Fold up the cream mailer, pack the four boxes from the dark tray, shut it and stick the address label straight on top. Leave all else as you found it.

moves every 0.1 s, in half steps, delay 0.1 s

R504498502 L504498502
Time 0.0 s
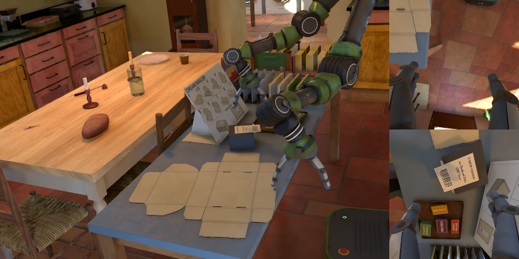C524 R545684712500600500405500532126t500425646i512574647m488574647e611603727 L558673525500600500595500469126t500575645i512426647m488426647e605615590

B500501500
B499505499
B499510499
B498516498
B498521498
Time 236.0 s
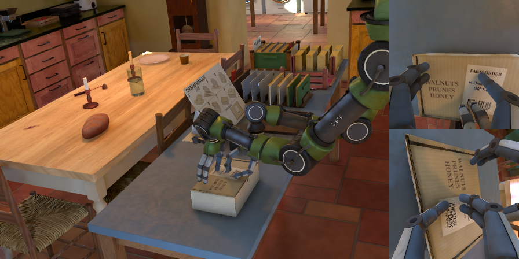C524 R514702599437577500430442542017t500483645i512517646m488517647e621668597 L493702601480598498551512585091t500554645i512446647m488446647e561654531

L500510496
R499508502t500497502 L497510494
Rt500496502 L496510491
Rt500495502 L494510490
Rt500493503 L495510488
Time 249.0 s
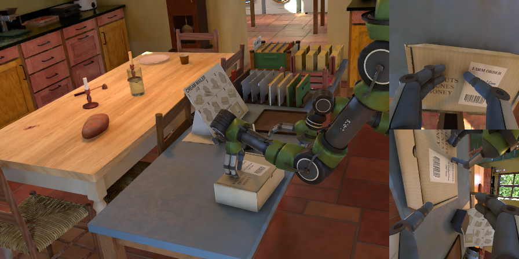C524 R559690620418550528455413522079t500451646i512547647m488548647e677669587 L516703604498600503551499586033t500526645i512475646m488475646e570660528

L451490529
L459512522
L478526511
L495524502
L500510500
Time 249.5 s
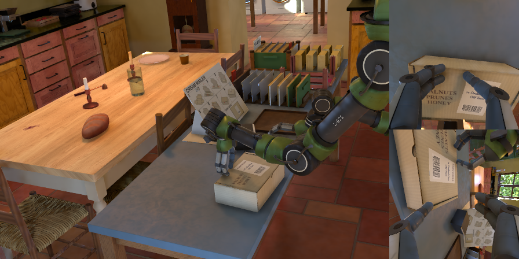C524 R559690620418550528455413522079t500451646i512547647m488548647e677669587 L509704609498600503551499586033t500525645i512475646m488475646e564655532

L496494503
L487480507m500500501
L468480519m500500501
L452490527
L459510522
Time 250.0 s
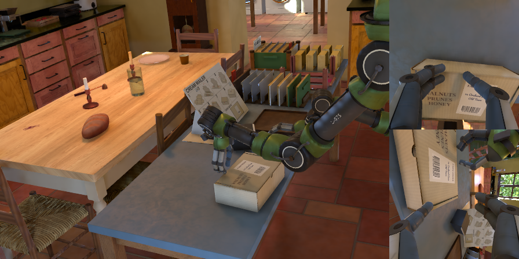C524 R558690620418550528455413522079t500451646i512547647m488548647e677669587 L505702612498600503551499586033t500525645i512475646m488475647e560651536

L478522511
L495522502
hold
hold
hold
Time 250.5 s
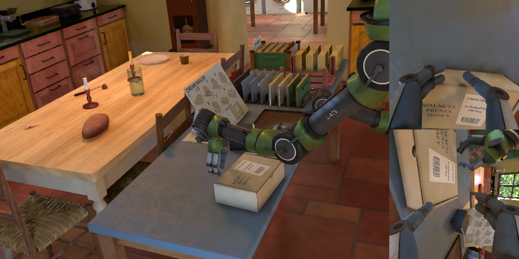C524 R559690620418550528455413522079t500451646i512547647m488548647e677669587 L502705613498600503551499586033t500525645i512475646m488475647e557648538

hold
hold
L503498499
L503496499
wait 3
L503478499t500505500i500496500m500496500
L504456497t500513500i500487500m500487500
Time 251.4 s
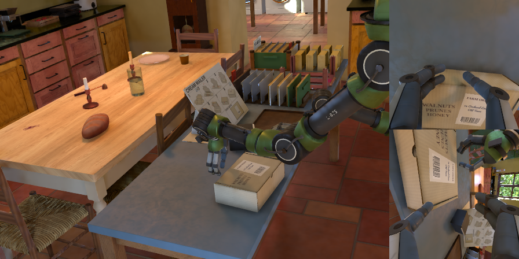C524 R559690620418550528455413522079t500451646i512547647m488548647e677669587 L502704613498600503551499586034t500526645i512475646m488475647e558648538

L510438494t500519500i500481500m500481500
L518432482499500502500
L520432456503502508500t500509500
L518434426505504516500
L509442399508506524500
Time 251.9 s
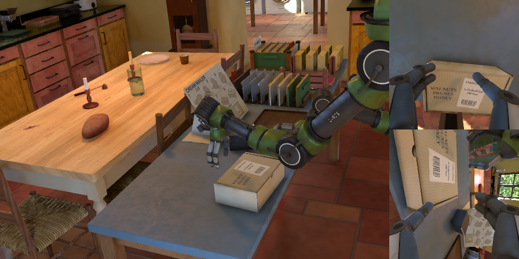C524 R559690620418550528455413522079t500451646i512547647m488548647e677669587 L504690607493600505552500585071t500545645i512456646m488457647e562653533

L504450383508506529500
L502458375508508533500
L500460374508508533500
L500462374508508533500
L498462377508506533500
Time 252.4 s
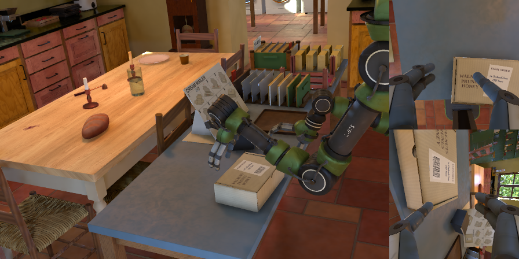C524 R559690620418550528455413522079t500451646i512547647m488548647e677669587 L504680582470595513556507583072t500545645i512456646m488456647e574665516

L500466390508506529500
L500472412506504523500
L502482445503504515500
hold
hold
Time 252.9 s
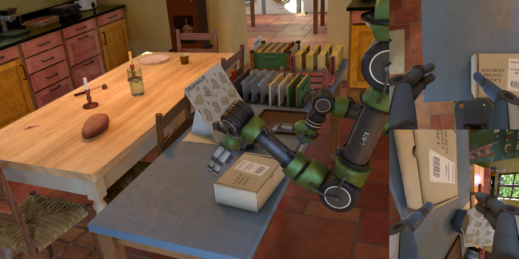C524 R559690620418550528455413522079t500451646i512547647m488548647e677669587 L504675565456588518557512581072t500545645i512456646m488456647e582670506

L500500500
hold
hold
hold
R512476504 L517506515497500494500t500491500i500509500m500508500
R522454514 L534512535496500487500t500488500i500512500m500512500
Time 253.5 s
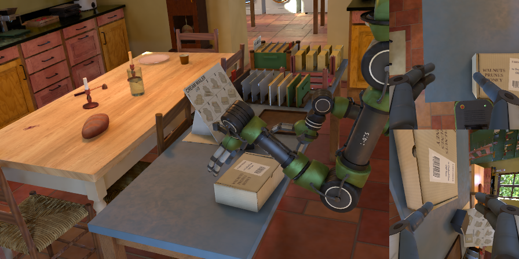C524 R559690620418550528455413522079t500451646i512547647m488548647e677669587 L503675565456588518557512581072t500545645i512456646m488456647e582669506

R542440537503500499500 L555522560493500478500t500488500i500512500m500512500
R556442561505500496500 L570528574491500473500t500488500i500512500m500512500
R569444576505500494500 L579532583489500469500t500497500i500503500m500503500
R571448581505500494500 L581532587490500468500t500487497i500510498m500510498
R563456573507500495500 L581532587490500468500t500498500i500502500m500502500
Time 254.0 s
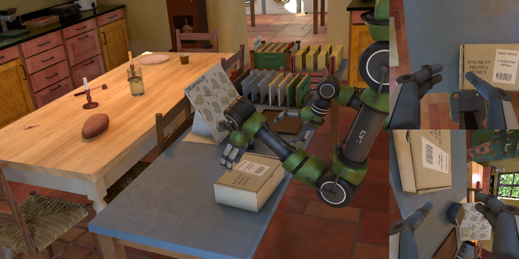C524 R569678631419551529453414520079t500451646i512547647m488548647e675669580 L517681579473595511559507580042t500530645i512471646m488471647e581668513

R550464560 L579534586490500468500t500489497i500509498m500510498
R533478537 L576538584491500470500t500501501i500501501m500501500
L571542580491500473500t500494499i500504500m500505499
L562552572494500481500t500504502i500498501m500498501
L549560561
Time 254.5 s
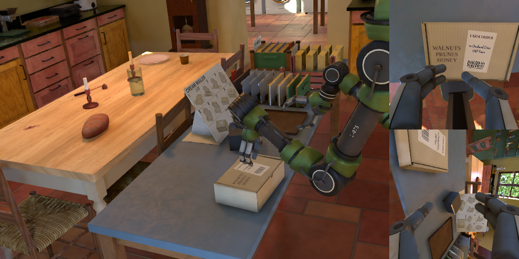C524 R577672641420552530451415517079t500451646i512547647m488548647e671670578 L534690597494600503560501580026t500521644i512478646m488478646e580665522

L539562551500500496500
R502498496 L529556540
L517536524
L508518511
hold
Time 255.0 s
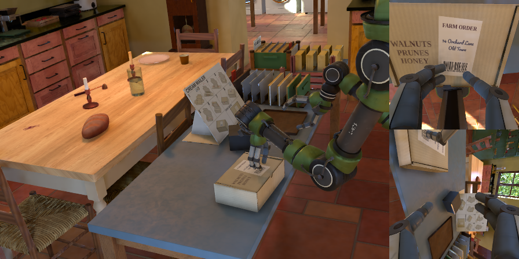C524 R577672641420552530451414517079t500451646i512547647m488548647e671670578 L540701607498600502560500580032t500525646i512476646m488476647e582665524

hold
hold
L501514498
L501526498
L501526498
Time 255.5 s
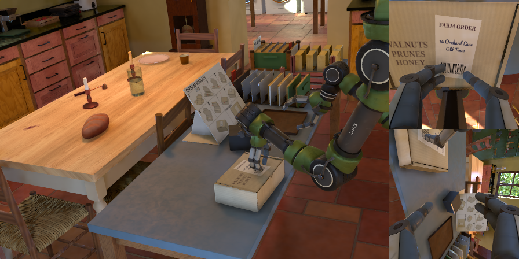C524 R577672641420552530451414517079t500451646i512547647m488548647e671670577 L541704607498600503560499580032t500525646i512476646m488476647e582665524

L501510498
L495492497
L488478496m500499501
L468476497
L454486497
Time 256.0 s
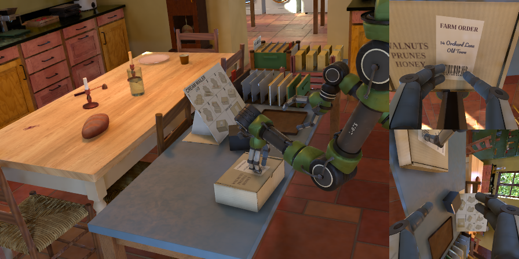C524 R577672641420552530451415517079t500451646i512547647m488548647e671670578 L538702607498600503560499580033t500526646i512476646m488475647e581665525

L462510496
L477526497
L490526497
L498510499
L498494504
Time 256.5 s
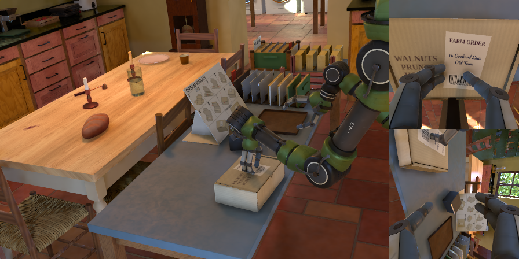C524 R578672640420552531451414517079t500451646i512547647m488548647e671669577 L533704607498600503560499580033t500526646i512476646m488475646e578663526

L497480514
L492478534
L489486548
L491510540
L493524521
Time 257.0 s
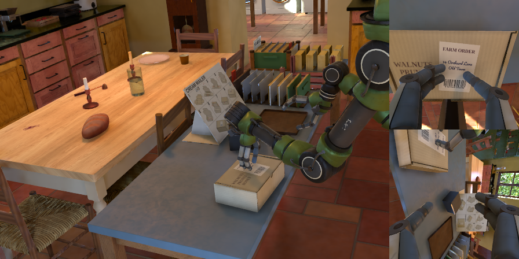C524 R577672641420552531451415517079t500451646i512547647m488548647e671670578 L531702614498600502560499580033t500526646i512476646m488475647e575660531

L497524505
L500510500
L497496501
L493480505m500501500
L479480514
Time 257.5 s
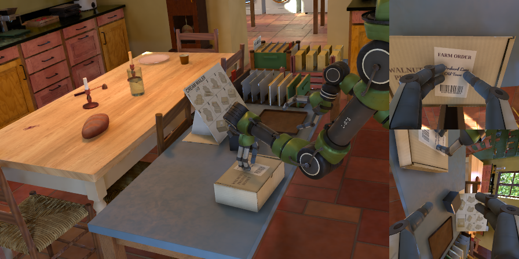C524 R577672641420552531451415517079t500451646i512547647m488548647e671670578 L530703615498600502560499580033t500526646i512476646m488475647e574659533

L468488522
L473510518
L484524510
L495524502
hold
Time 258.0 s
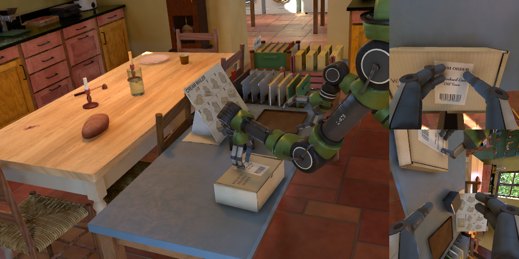C524 R578672641420552531451414517079t500451646i512547647m488548647e671669577 L525704619498600503560499580033t500525645i512476646m488476646e570656536

Lm500499501
hold
hold
L501490498t500505500i500494501m500494501
L502466496t500516500i500484501m500484501
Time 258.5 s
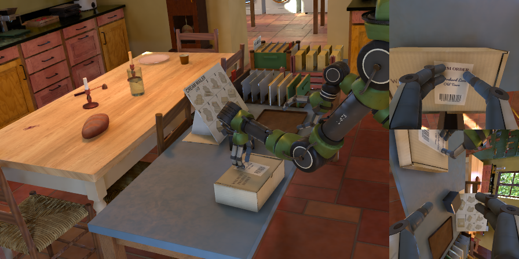C524 R578672641420552531451414517079t500451646i512547647m488548647e671670578 L525704619498600503560499580034t500526645i512475646m488476646e570656536

L510438489t500523499i500474500m500474500
L518420478501500503500t500515500i500484500m500483500
L517420446504500509500i500493499m500493499
L507428412507502517500
L491440383510502525500i500501500m500501500
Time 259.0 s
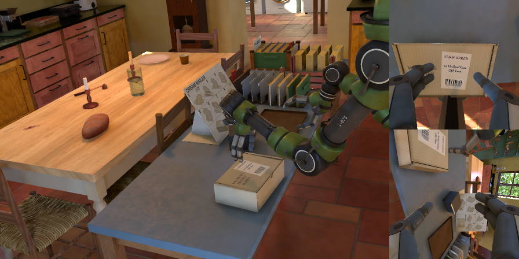C524 R578672641420552530451414517079t500451646i512547647m488548647e671670577 L527689611493600505560500580074t500546645i512455646m488455646e573660531

L481452366509502530500t500499500
L474458358510500532500
L471462355510500532500
L473462356512500533500
L474462358510500532500
